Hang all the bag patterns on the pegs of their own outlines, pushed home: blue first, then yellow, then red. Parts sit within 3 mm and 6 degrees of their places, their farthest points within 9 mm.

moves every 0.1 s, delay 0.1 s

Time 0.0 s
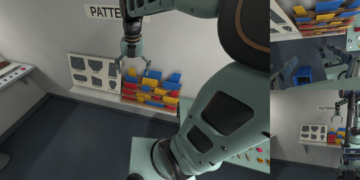C551 R496584349500600501600501491138e530499268 E505551

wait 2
R501501501
R504502502500500499500
R507503504499499498500
R510504506499499498500
R512506508499499497500
R515507508498499497500e502502512
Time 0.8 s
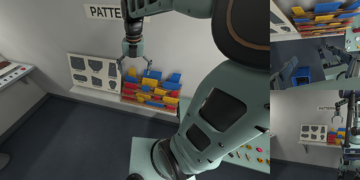C551 R500586351502600500600498492138e530500271 E505551

R518507509498499497500e504502513
R522508511498499496500e505503514
R522509511498499496500e505504516
R525510512497499497500e507504517
R528510513497498497500e509505518
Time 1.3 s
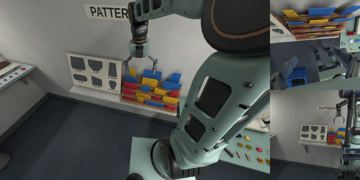C551 R511590356509600495599491495138e533502279 E505551

R531510512497498497500e512505518
R533510511496498498500e516506518
R535509511497498499500e519507517
R537509512497499499500e522507515
R538508510497499500500e525508514
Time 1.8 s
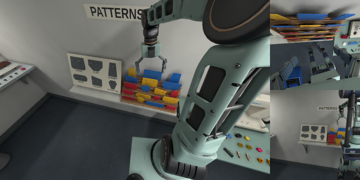C551 R529596363513599489599487499138e542505288 E505551

R540508509498499501500e528508512
R542507508498499501500e530509508
R543505507499499502500e532509506
R543503506500500502500e533509502
R544501503501500502500e534509498
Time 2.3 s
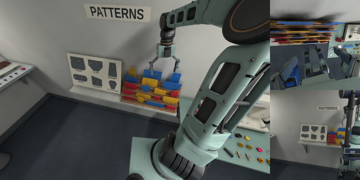C551 R552599367510598486599490501138e559510293 E505551

R545500502501500503500e534510495
R545499500502501503500e534510492
R544498499503501502500e533510489
R545496497503502502500e532510486
R543495495503502502500e529509484
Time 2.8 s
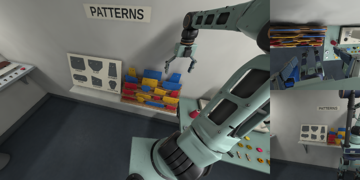C551 R576598368505599489600495500138e578516288 E505551

R541494494504502502500e526509482
R540493492505502502500e524509480
R538492491504502501500e522508480
R535492490504502501500e519507482
R530493491504503501500e515506483
